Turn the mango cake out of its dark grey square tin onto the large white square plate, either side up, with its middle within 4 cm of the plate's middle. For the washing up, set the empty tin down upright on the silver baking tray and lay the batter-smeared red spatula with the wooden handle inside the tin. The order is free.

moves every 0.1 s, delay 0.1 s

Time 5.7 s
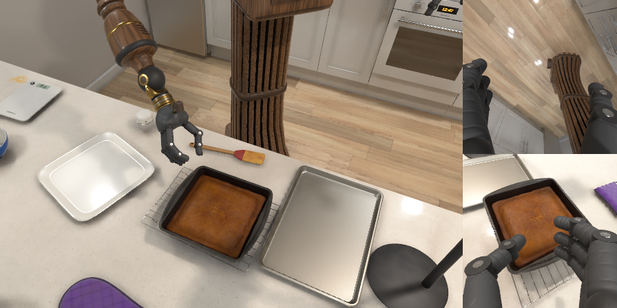C547 R470680416545558432424486437037t500472645i523526646m500526646r477526646e408598516 L665623515500600500406500466126t500576645i523426647m500426647r477426647e663523591

R496502499504508497500e499509506
R497504499504506497500e499517509
R498504500505505497500e499519509
R498503500505505497500
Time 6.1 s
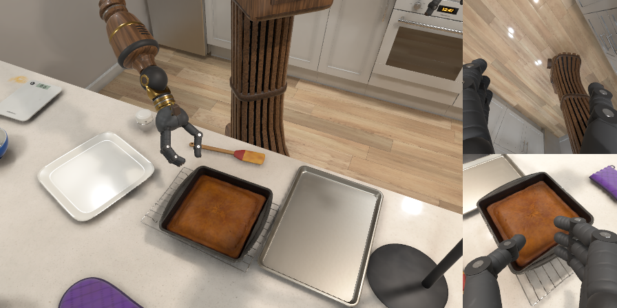C547 R469682415541560432416495445037t500472645i523527646m500527646r477526646e408602519 L665623515500600500406500466126t500576645i523426647m500426647r477426647e663523591

R498503500505505497500
R498504499505505497500
R498503499505505497500
R497503499505506497500
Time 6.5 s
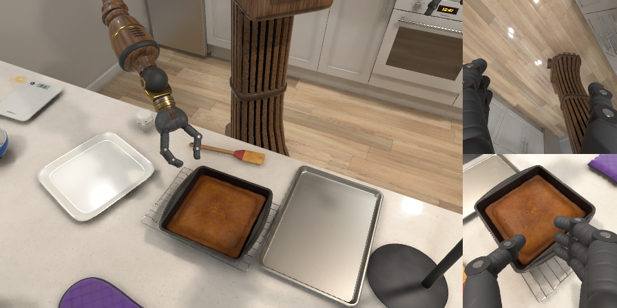C547 R468684415539564433412503452037t500472645i523527646m500527646r477526646e408609522 L665623515500600500406500466126t500576645i523426647m500426647r477426647e663523591

R497503499505506497500
R497504499505505497500
R493508496510510493500
R488514493520516487500
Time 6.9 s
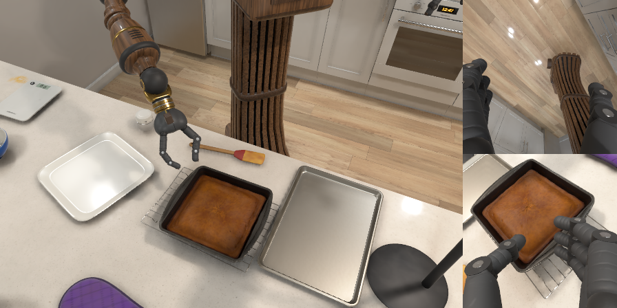C547 R467686415536568436409512461037t500472645i523527646m500527646r477526646e409614523 L665623515500600500406500466126t500576645i523426647m500426647r477426647e663523591

R485518490526518482500
R485520488528518480500
R484520488527516480500
R482518489525514481500
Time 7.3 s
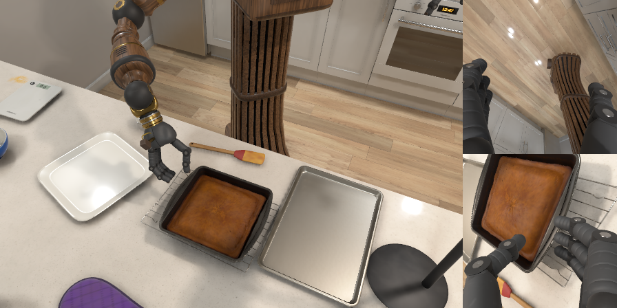C547 R460694410542579455411546497037t500472645i523527646m500527646r477527646e418632521 L665623516500600500406500466126t500576645i523426647m500426647r477426647e663523591

R484515491522513482500
R489512495519510484500
R494508499514507489500
R498503500507503495500
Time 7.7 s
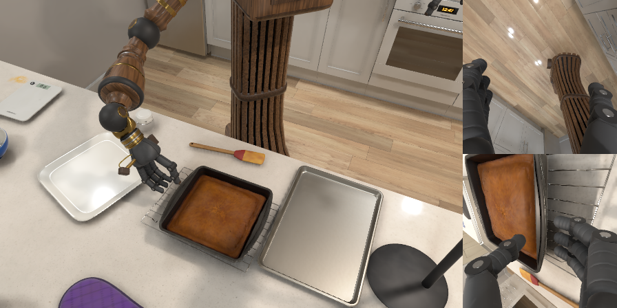C547 R455700407557577472429564529037t500472645i523527646m500527646r477527646e430642509 L665623515500600500406500466126t500576645i523426647m500426647r477426647e663523591

hold
hold
hold
hold
